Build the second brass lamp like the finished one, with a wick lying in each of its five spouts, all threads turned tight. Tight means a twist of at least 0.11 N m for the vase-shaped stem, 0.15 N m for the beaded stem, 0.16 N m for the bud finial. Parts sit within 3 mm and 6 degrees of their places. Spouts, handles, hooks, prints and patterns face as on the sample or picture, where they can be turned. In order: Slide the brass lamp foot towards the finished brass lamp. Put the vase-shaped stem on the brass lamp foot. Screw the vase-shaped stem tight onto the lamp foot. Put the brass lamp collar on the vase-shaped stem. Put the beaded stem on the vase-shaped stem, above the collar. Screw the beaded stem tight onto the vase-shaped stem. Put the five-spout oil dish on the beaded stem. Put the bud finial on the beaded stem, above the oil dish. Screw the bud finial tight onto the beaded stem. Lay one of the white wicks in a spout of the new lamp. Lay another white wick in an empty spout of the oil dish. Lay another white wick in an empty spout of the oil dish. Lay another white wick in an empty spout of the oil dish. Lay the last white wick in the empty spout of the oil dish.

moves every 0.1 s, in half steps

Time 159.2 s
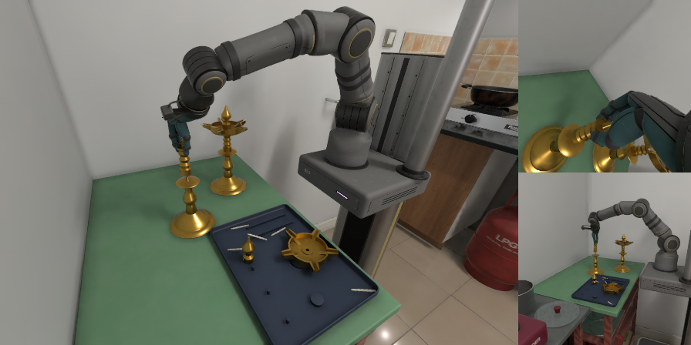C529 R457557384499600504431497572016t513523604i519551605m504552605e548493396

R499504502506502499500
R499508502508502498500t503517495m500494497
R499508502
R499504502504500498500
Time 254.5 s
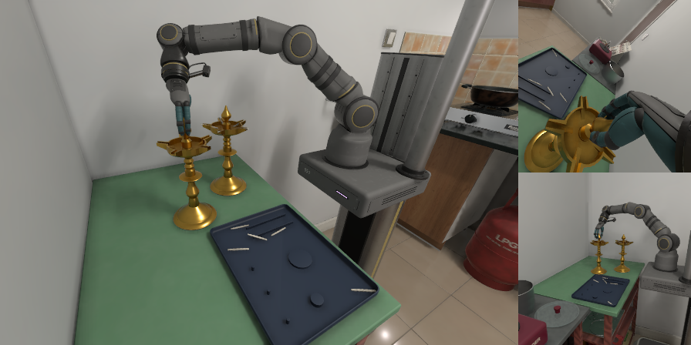C529 R458547393500600500518500402023t513522604i518557605m504559605e526499427

R500496500500612500500t501512497i499491498
R500496500500624500500
R498496499500626500500
R497496501500628500500
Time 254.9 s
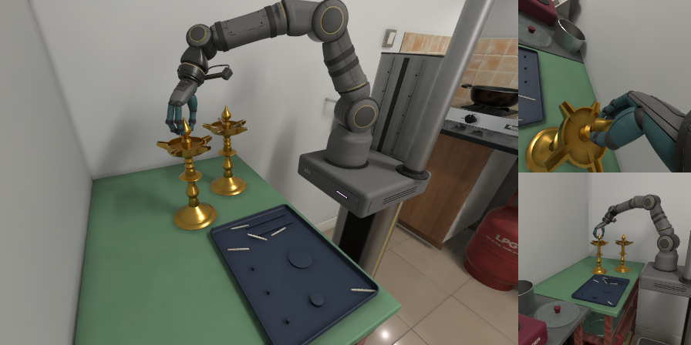C529 R458546392500600500457500410023t513522604i518557605m504559605e543485426

R496496500500628500500
R494494501500624500500
R494494501499618502500
R496496502499614502500
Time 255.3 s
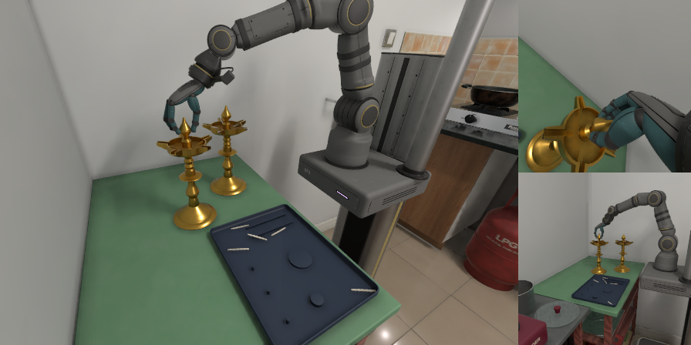C529 R458546392501600500405501469024t513522604i518557606m504559605e554480422

R496496502499614502500
R498496503500618500500e503516433
R498496503500624500500
R498496503502628501500
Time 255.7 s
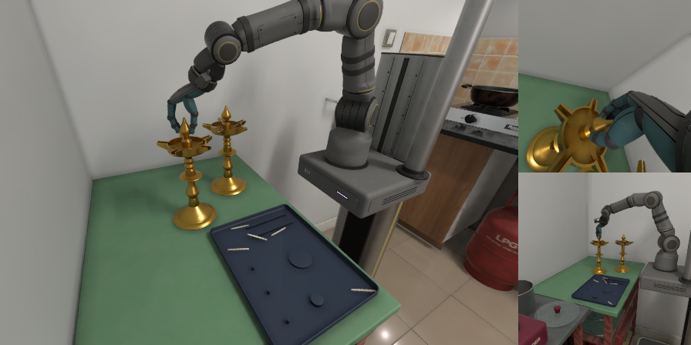C529 R458546392501600499407502537024t513522604i518557606m504558605e556482412

R498498503502630501500
R501498503502630501500
R502500504500630500500
R502500504500624500500
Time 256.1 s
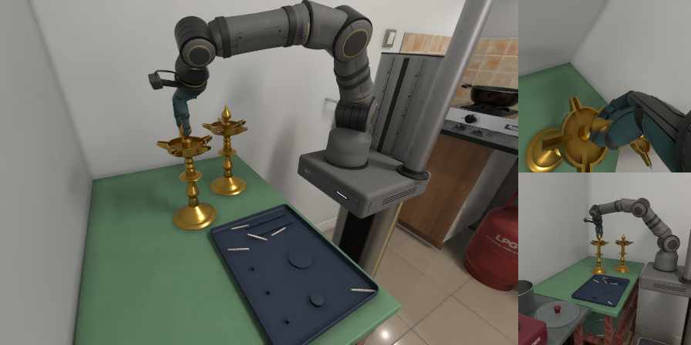C529 R457546392500600499450501586024t513521605i518557606m504558605e547493397

R501498506501612498500
R502498504501584498500
R502498504499548497500
R502498504498520499500
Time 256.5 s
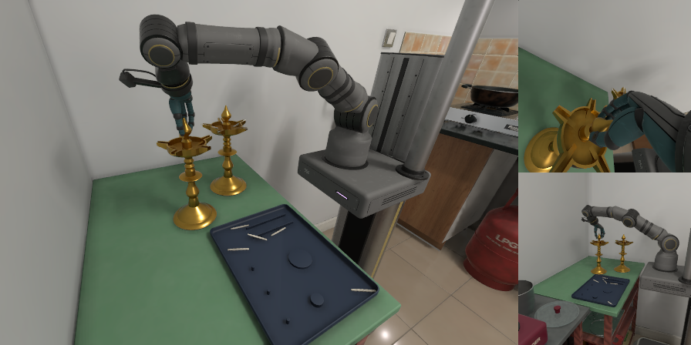C529 R457547393500600500503500600023t513521605i518557605m504558605e533508394

hold
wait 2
Rt500507499i500496499m500498500
R502498504498492499500t499500500i500499500m500499500
R503498502498468499500t500499500i500501500m500501500
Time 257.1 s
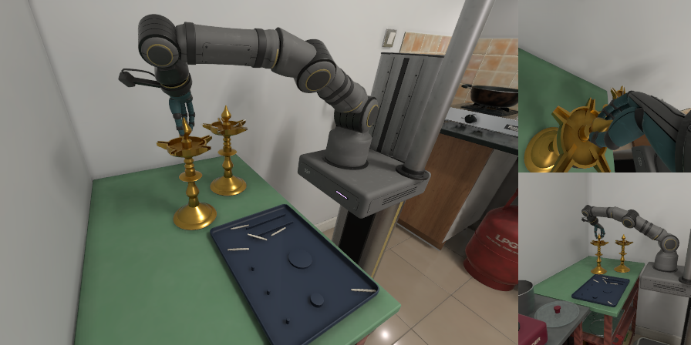C529 R457547393500600500504500600025t514520605i518557606m504558605e532509395

R503498502498436499500t500499500i500502500m500502500
R503498499500404500500t500499500i500503500m500503500
R503498499500384500500t499498500i500503500m500504500
R503500499500372500500t498497499i500504500
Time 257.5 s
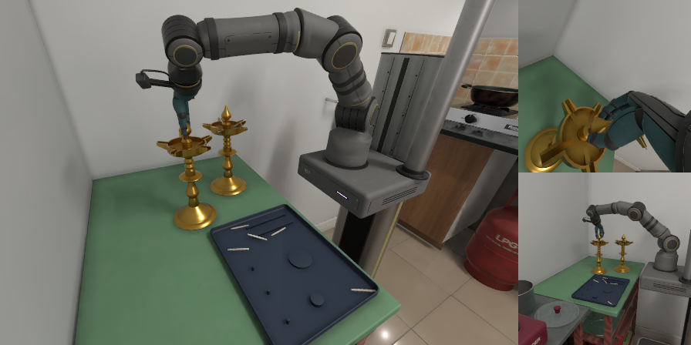C529 R457546393500600500460500592030t515517605i518560606m504561605e544496396

R503500499498368499500t498497499
R501500498497368501500t499498500
R501498498499370502500t499500500
R500496500499376502500t500501500
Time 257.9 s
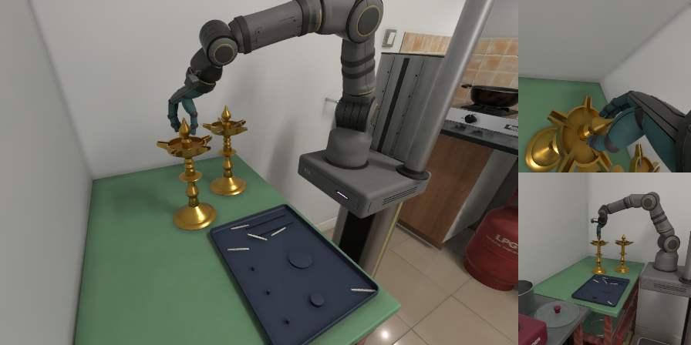C529 R458547392501600499408501538035t513515605i518563606m504562605e555483409

R500496500499380502500t500501500
R497496501499384502500
R497496501499386502500
R497498501499384502500
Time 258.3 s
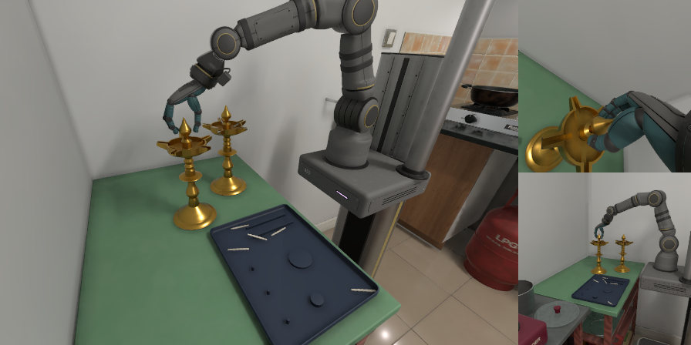C529 R458546393501600500404501470034t513516605i518563606m504562605e555480420

R500498500497380501500
R500500500497374501500
R502500501496370500500
R502502501496370500500
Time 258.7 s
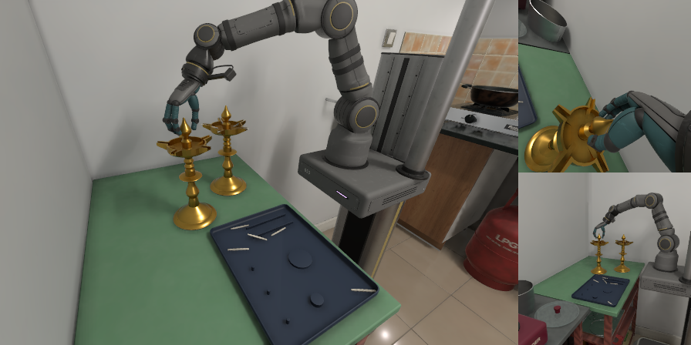C529 R458546393500600501447501415034t513516605i518563606m504562605e545484425

R501502503497370498500
R501502503498376499500
R499500502498388499500
R500500500500416500500
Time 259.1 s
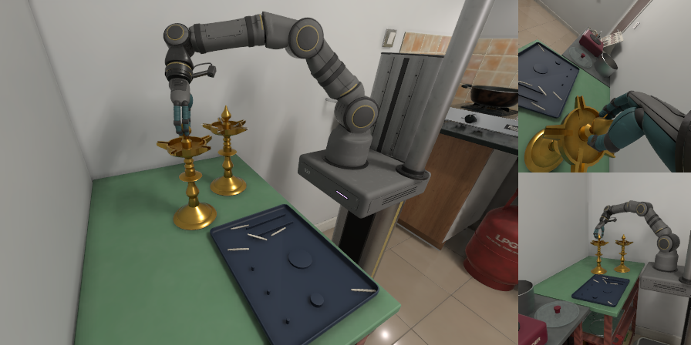C529 R458546393500600500518500402034t513516605i518563606m504562605e528497427

R500500500500450500500
hold
hold
hold
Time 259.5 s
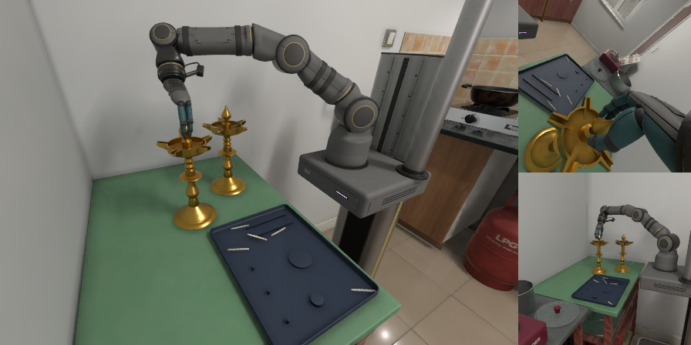C529 R458546393500600499539500408034t513516605i518563606m504562605e522504426

hold
hold
hold
R500500500
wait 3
R500500500t500505500i500494500m500495500
R500500500500502500500
Rt500505500i500494500m500495500
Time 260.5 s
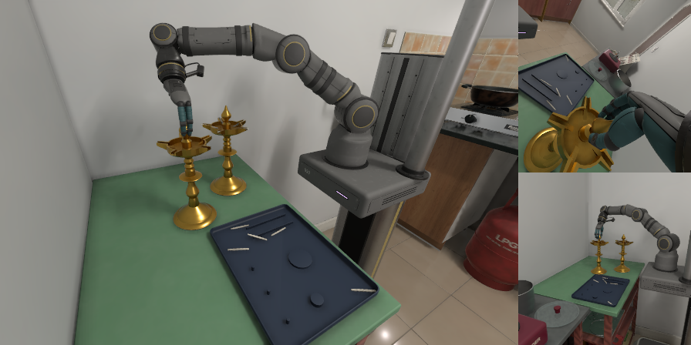C529 R458547393500600499538500408027t513519605i518558606m504559605e522504426

R500500500500504500500t499500500i500493500m500495500
Rt500502499i500497499m500499499
R500500500500508500500t500506499i500496499m500499499
R499500502500530500500t501508498
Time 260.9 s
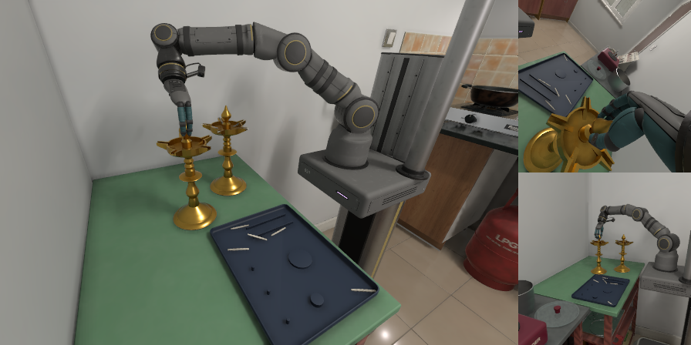C529 R458547393500600500536500407025t513519604i518557606m504558605e523503426

R499498502500560500500t501507499m500498500
R500498500500592500500t501505499
R500498500500612500500
R498498499500624500500
